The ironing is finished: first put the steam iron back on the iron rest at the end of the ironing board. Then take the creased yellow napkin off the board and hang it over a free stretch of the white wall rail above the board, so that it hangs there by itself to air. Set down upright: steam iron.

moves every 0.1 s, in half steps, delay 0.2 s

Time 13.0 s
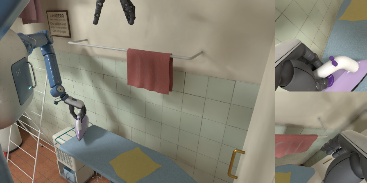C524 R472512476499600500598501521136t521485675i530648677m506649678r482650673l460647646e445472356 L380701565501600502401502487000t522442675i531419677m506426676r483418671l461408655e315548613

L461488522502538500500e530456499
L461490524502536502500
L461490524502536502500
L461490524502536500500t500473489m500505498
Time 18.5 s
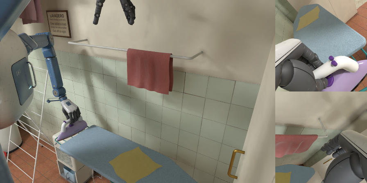C524 R472513476499600500598501521136t521485675i530648677m506649678r482649673l460647646e445473356 L355721583500600500417500555000t521442675i530420677m506427676r482420671l461408654e316552613

R508560500502496500500t500510501i500491501m500490500r500490500l500493504 Li501500500
R514582503502494500500t500510500i500490500m500490500r500490500l501492504 Li500500499m500499500r500498500l500499500
R516596503500494500500t500510500i500490500m500489500r500490500l501491504 Lt500500499i500500499m500499500l500498500
R516604505500494500500t500510500i500490500m500489500r500490500l500492503e530542505 L498490498t500501500i500498500m500497500r500497500l500497500
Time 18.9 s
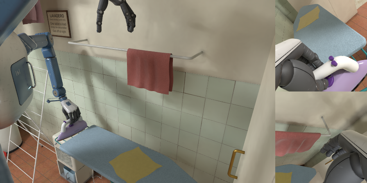C524 R474526477499600501597500524119t522496677i530637678m506637678r482638673l461638651e450479355 L355721583500600500417500555001t521444675i531418677m506426676r482419672l461407655e316552613

R514602505500492500500t500510500i500490500m500489500r500490500l500491503 L498478498t500507500i500492500m500491500r500493500l500494500
R512602502502492500500t500511500i500490500m500490500r500489500l500491502 L498460496t500513501i499487501m500490500r500490501l500491500
R514602503502494498500t500511500i500490500m500490500r500489500l500491501 L498442496t500518500i499483500m500488499r500488500l500489500
R514602501502494498500t500511500i500489500m500490500r500489500l500491500 L498428494500498498500t501520500i499483500m500486498r500486500l500489500
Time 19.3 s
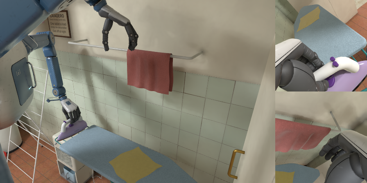C524 R477546479499600500596501529096t522508677i530625678m506625678r482626673l461628654e455486355 L355719583500600500417500555014t521450676i531412677m506417678r482412672l461402655e318550613

R514602501500492500500t500510500i500490500m500495500r500495500l500495500e530550511 L494426492502498496500t501516500i500489500m500483498r500488500l500490500
R514604503500492500500i500496500m500498500r500495500l500495500e527552513 L489424478504492490500t500509501i500493501m500485501r500490500l500490500
R512604506502492500500t500498500m500499500r500499500l500498500e527556513 L483422467509486482500t500506501i500493501m500491502r500492500l500491500
R512602506502494498500t500499500i500499500m500495500r500497500l500497500 L479430463513482481500t500506500i500492500m500494501r500491500l500490500
